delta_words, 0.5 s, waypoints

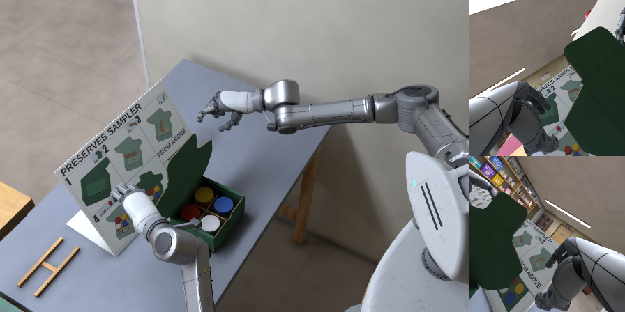R -64 1157 1126, -54 84 8, -84 -54 6, 35, tips 13 15 134, 16 86 135, 7 47 80, -11 44 72. L -259 1169 847, -41 77 49, 50 64 -58, 53, tips 13 -16 134, 25 -85 136, 6 -85 135, -11 -87 131. Base. Camera 1354, 0 76 66, 100 0 0

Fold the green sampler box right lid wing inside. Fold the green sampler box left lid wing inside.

R left 39 down 14 near 4 tipnear 1 cw 5 tipleft 7 close 1t500500500m500500500r500500499 L right 0 close 1t500500500i500500500m500500500r500500500 B500500500
